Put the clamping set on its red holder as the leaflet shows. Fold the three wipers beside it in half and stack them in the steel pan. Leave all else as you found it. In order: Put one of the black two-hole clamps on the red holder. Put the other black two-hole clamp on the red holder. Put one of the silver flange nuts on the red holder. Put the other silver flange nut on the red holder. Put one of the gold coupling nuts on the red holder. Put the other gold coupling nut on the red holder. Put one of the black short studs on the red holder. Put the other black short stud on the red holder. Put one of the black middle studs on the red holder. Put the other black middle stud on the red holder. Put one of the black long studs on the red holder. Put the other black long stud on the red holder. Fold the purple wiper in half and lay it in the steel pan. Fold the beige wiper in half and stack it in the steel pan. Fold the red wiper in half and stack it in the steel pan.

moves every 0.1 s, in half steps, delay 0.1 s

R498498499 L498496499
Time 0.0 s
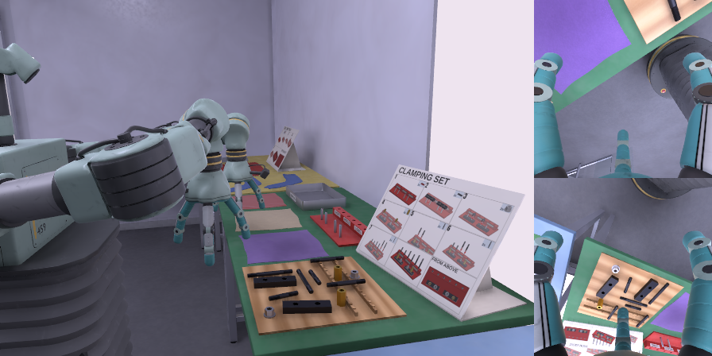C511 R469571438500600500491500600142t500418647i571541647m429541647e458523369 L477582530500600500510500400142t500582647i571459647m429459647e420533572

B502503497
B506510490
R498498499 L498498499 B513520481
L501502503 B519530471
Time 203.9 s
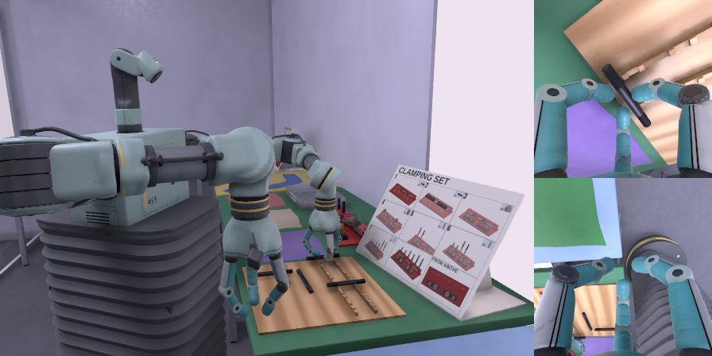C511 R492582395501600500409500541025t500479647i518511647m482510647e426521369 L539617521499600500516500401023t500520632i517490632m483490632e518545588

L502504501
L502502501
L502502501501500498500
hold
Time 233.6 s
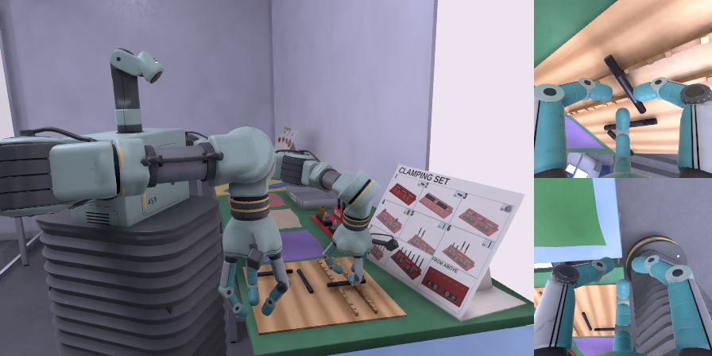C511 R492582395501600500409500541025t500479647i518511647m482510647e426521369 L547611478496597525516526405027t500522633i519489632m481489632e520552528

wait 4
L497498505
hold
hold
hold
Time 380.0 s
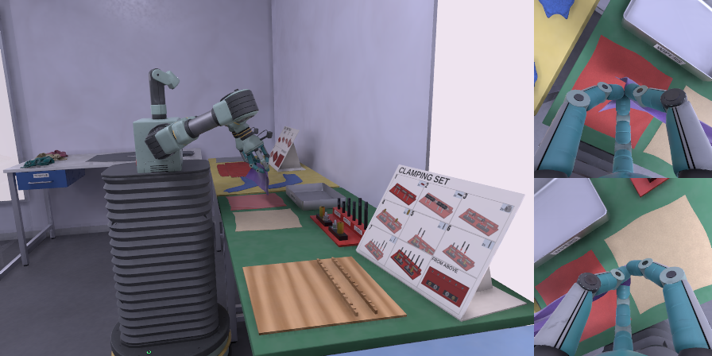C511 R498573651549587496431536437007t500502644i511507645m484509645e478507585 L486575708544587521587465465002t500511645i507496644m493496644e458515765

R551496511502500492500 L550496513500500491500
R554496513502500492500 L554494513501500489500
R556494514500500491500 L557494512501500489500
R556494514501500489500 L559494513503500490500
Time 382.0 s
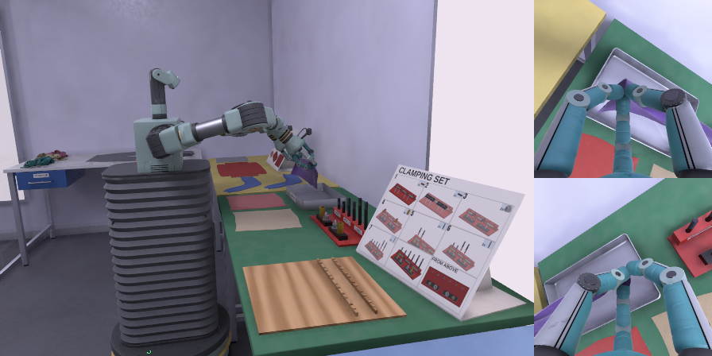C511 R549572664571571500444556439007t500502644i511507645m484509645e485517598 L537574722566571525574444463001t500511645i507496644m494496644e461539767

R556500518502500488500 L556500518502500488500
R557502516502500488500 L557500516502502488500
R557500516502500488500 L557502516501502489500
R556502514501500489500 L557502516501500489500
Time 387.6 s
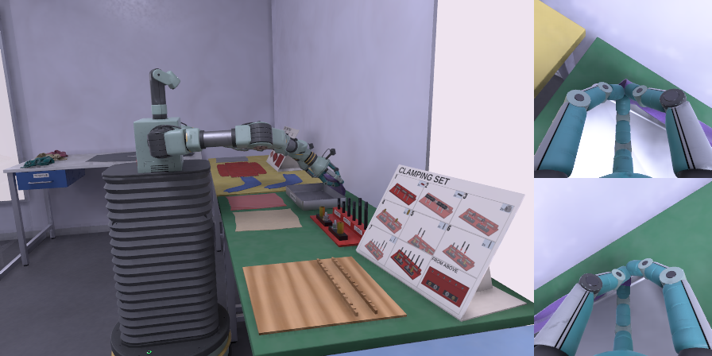C511 R577594672578563502450563440007t500503645i511507645m484510645e491535616 L565596729573563526568437461001t500511645i507497644m494496644e465556756

R464512495497502519500 L463512494497500519500
R464514495497502519500 L464512495497500519500
R466514496495500518500 L464512495497500519500
R467514494495500518500 L466512496497500519500
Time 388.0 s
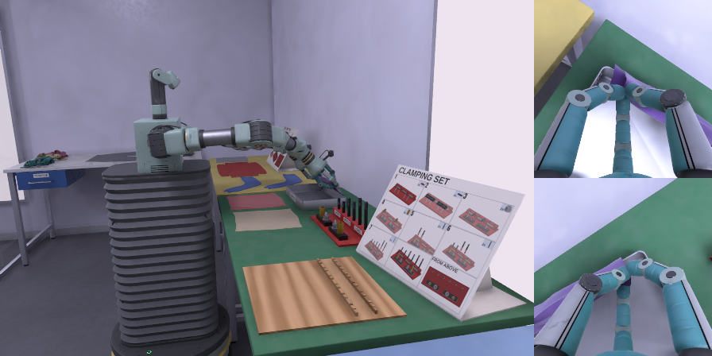C511 R571597671570571500443556440007t500503645i511507645m484510645e491534615 L559599728566571525574444463000t500511645i505498643m495496644e464556757

R467514494497500519500 L465514493497500519500
R467516494497500519500 L465516493497500519500
R469518495497500519500 L467516494499500520500m513508491
R469518495497500519500 L467516494499498520500
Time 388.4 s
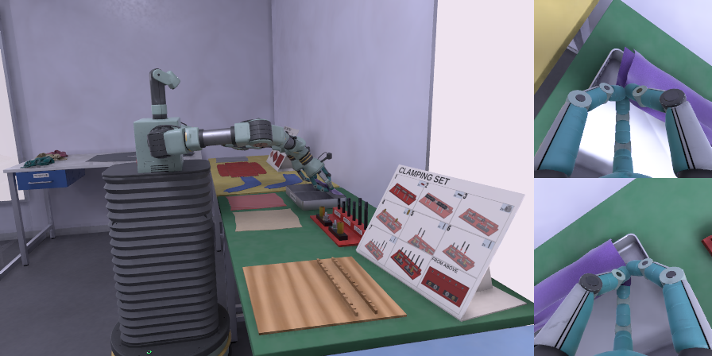C511 R566600670562578498438548438007t500503645i511507645m484510645e490533615 L553602727558578524580452464000t500511645i505498643m494496644e464555758

R469518495495500518500 L469516495497498519500
R471516494495502518500 L470516493498500517500
R475514496496502516500 L473514495497500514500
R480510496498500512500 L479510498498500512500
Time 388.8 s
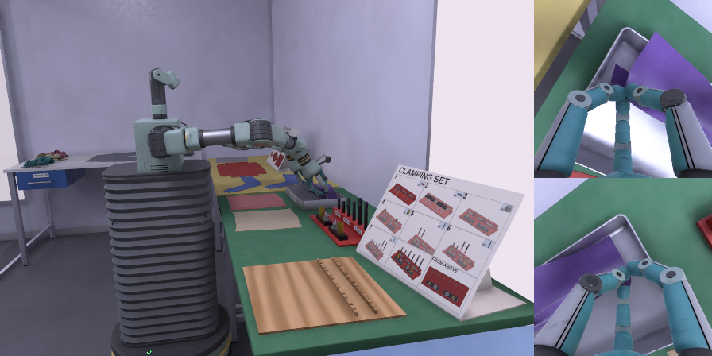C511 R561604669553584496433539437007t500503645i511507645m484510645e490533615 L548605726549584523585460465000t500511645i505498642m494496644e464555757

R486506497498500508500 L485504499
R490502497 L489500499499500506500
hold
hold
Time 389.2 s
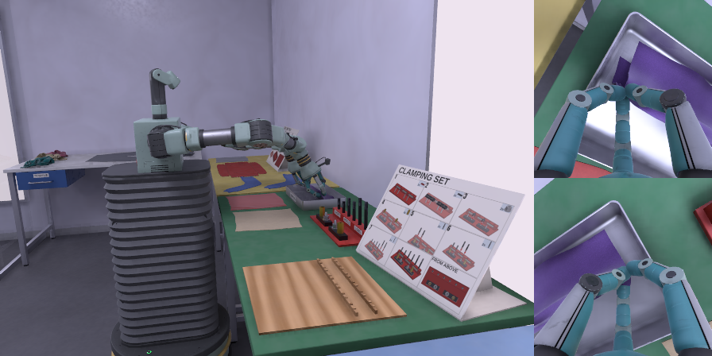C511 R558606668548587495430535437007t500503645i511507645m484510645e490533616 L545607726544587522587465465000t500511645i505498642m494496644e464556757

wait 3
R498496499
L500498500
hold
hold
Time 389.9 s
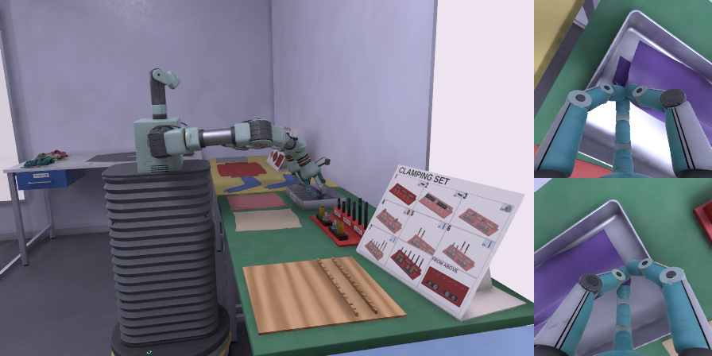C511 R558606668548588494430534437007t500503645i511507645m484510645e491533616 L545607726543588522587466465000t500511645i505498642m494496644e464555757

R498498499
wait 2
L496498500
R494500499499500502500 L494500499
R492502498 L491502500501500503500
R489506499500500504500 L489504499500500504500
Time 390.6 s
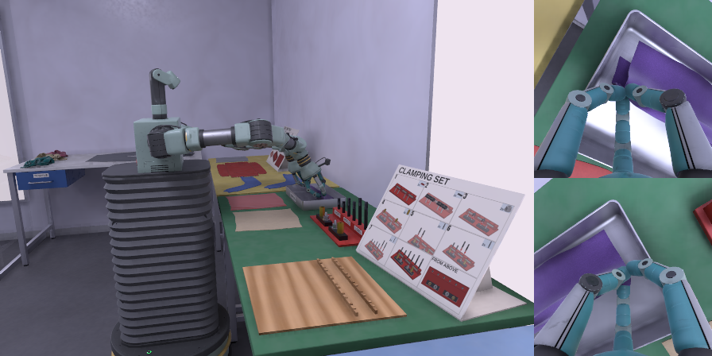C511 R558606668548588494430534437007t500503645i511507645m484510645e491533616 L545607725543588522587466465000t500511645i505498642m494496644e464556757

R489506499499500506500 L488506498499500506500
R488508496499500506500 L488506498499500506500
R488508498499500506500 L488506498499500506500
R488508498499500506500 L488506498499500506500
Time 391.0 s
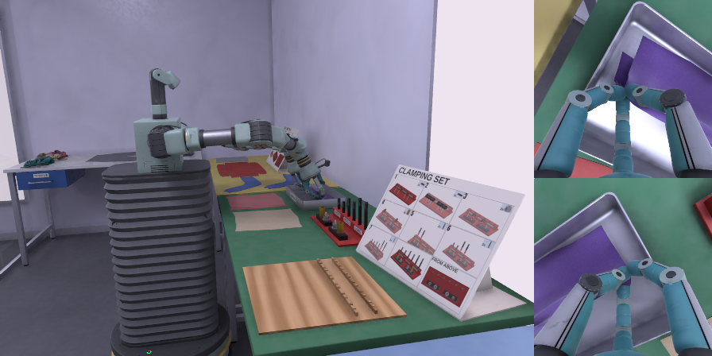C511 R557607668546589494429532437007t500503645i511507645m484510645e491534616 L544609725541589522588468465000t500511645i505498642m494496644e464556757

R488508498499500506500 L488508498499500506500
R488508498499500506500 L488508498499498506500
R488508498499500506500 L488506498499498506500
R490508497499500506500 L488506498499500506500
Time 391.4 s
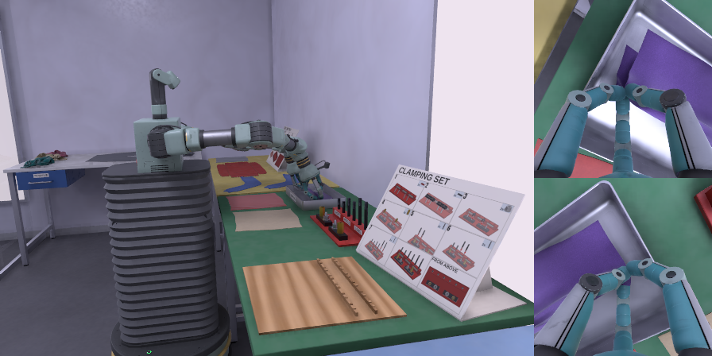C511 R555609668542591493428529437007t500503645i511507645m484510645e491535616 L542611725537591521590472466000t500511645i505498642m494496644e464556756

R490508497499500506500 L488506498499500506500
R488508498497500505500 L488508498499500506500
R488508498497500505500 L489506499500500504500
R488506498497500505500 L488506498500500504500
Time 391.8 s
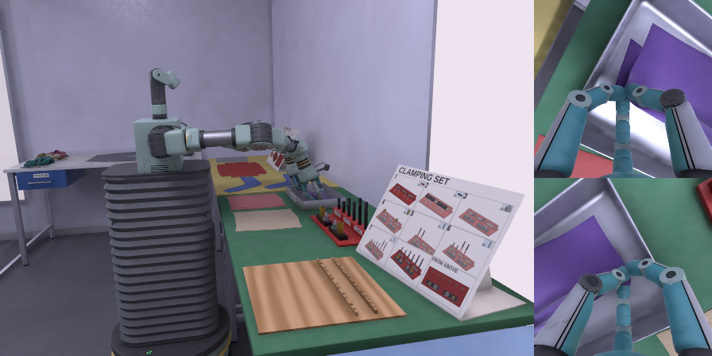C511 R553611667538592493427525436007t500503645i511507645m484510645e491535617 L540612725533592521591475466000t500511645i505498642m494496644e465557756

R490506497499500506500 L488506498499500506500
R489506499 L488506498499500506500
R489506499500500504500 L492504498500500504500
L494502499
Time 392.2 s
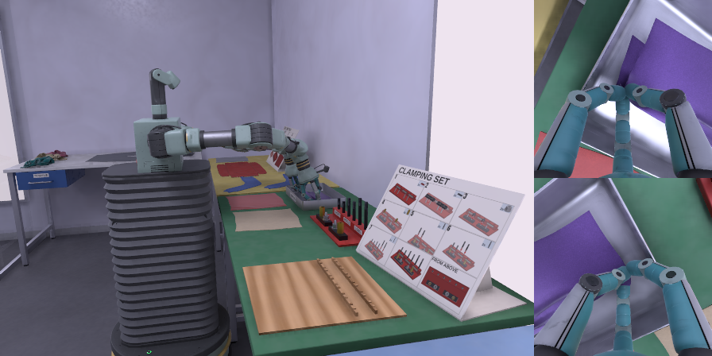C511 R552613667535593492426522436007t500503645i511507645m484510645e491536617 L539614724530593520592478466000t500511645i505498642m494496644e465557755

hold
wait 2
Li490505494
Rt500498500i496498499m503498499 Lt500493496i494502496m508505494
Rt500487501i502501500m501499500 Lt500501499i504497501m498499499
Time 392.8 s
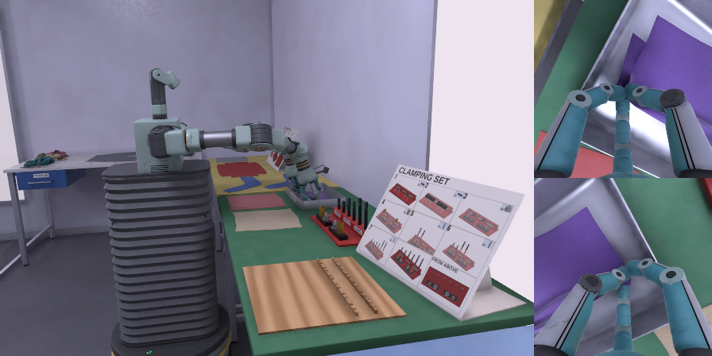C511 R551614667534594492426521436007t500503645i511507645m484510645e491536618 L538615724529593520592478466000t500511645i505498643m494496644e465558755

Rt500482501i505503501m499500501 Lt500508501i511493503m490494502
Rt500482501i505504501m498501502 Lt500509502i513492504m488494503
Rt500487501i506505502
Ri507505502m499501501 Li505497502
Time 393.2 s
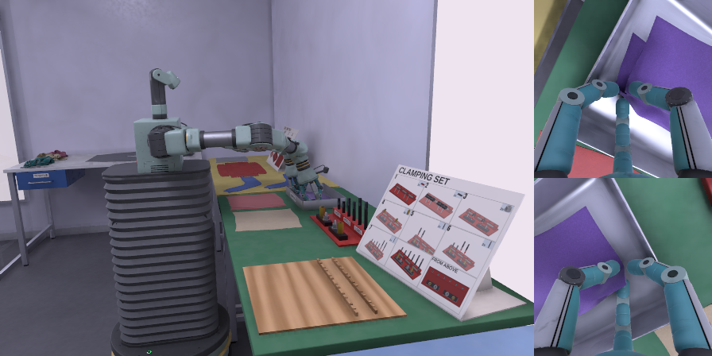C511 R551614667534594492426521436017t500485646i513507645m483509646e491536618 L538615724529593520592478466017t500518646i513493645m486491646e465558755

Ri507505502 Li504497502m498499500
Ri507505502 Li504497502
Ri508505502 Li505497502
Ri508506503 Li505496502
hold
Ri509506503 Li506496502
hold
